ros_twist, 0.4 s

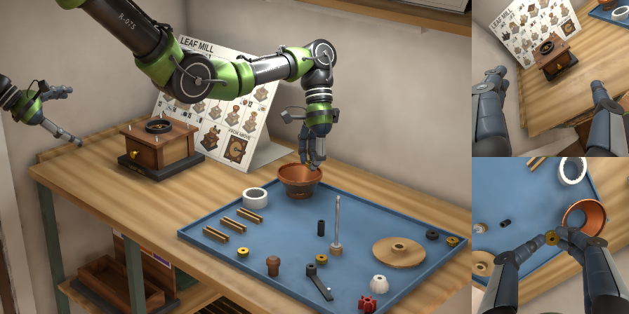R 615 -359 135, -3 13 -99, 53 84 10, 14, tips 0 -15 144, 12 16 146, -12 16 146. L 307 134 211, 88 -10 -46, -37 -76 -54, 126, tips 0 75 145, 12 -74 147, -12 -74 147. Base. Camera -570 -1291 880, 64 63 -44, 69 -72 -3

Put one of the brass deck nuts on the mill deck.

right_twist: {linear: {x: 0.013, y: 0.279, z: 0.001}, angular: {x: 0.00, y: 0.02, z: 0.54}}
right_gripper: {position: 0.000}
right_thumb: {thumb_x: 0.000, thumb_y: 0.000, thumb_z: 0.000}
right_index: {index_x: 0.000, index_y: 0.000, index_z: 0.000}
right_middle: {middle_x: 0.000, middle_y: 0.000, middle_z: 0.000}
left_twist: {linear: {x: 0.000, y: 0.001, z: 0.000}, angular: {x: 0.00, y: 0.00, z: 0.00}}
left_gripper: {position: 0.126}
left_thumb: {thumb_x: 0.000, thumb_y: 0.000, thumb_z: 0.000}
left_index: {index_x: 0.000, index_y: 0.000, index_z: 0.000}
left_middle: {middle_x: 0.000, middle_y: 0.000, middle_z: 0.000}
cmd_vel: {linear: {x: 0.000, y: 0.000}, angular: {z: 0.000}}
